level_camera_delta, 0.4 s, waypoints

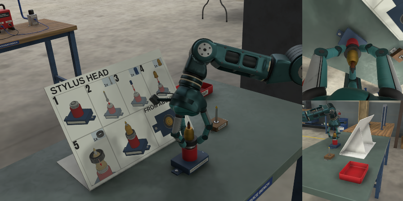R 69 501 783, 0 100 1, 67 -1 74, 39, tips 0 -28 151, 24 14 152, -24 14 152. Camera 1448, -3 43 90, 100 8 0

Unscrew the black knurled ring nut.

R500499500499429500504t500497501i502501501m499501501
